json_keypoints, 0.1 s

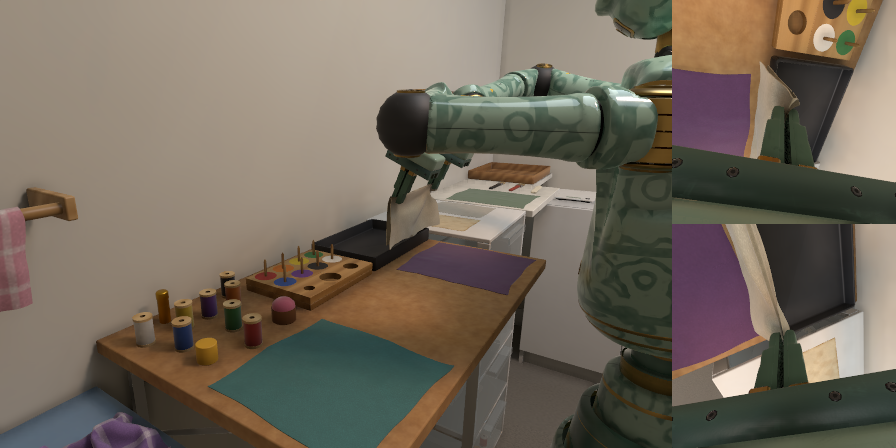R 517 -88 1035, 38 0 -93, 93 -1 38, 2. L 510 110 1036, 39 -1 -92, 92 -2 39, 3. Base. Camera 48 960 1238, 58 -77 -26, -80 -60 -1
{"right": {"points": [472.2, -87.3, 1146.6, 506.9, -87.7, 1031.2, 527.6, -87.9, 1039.6]}, "left": {"points": [464.2, 110.4, 1146.3, 520.9, 109.4, 1039.9, 500.0, 109.9, 1031.2]}, "base": [0.0, 0.0, 0.000]}

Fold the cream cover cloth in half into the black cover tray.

{"right": {"points": [495.5, -95.4, 1145.4, 535.2, -96.4, 1031.8, 553.5, -96.5, 1039.9]}, "left": {"points": [487.0, 102.3, 1145.0, 546.0, 101.3, 1040.0, 527.8, 101.7, 1031.7]}, "base": [0.0, -0.1, 0.000]}
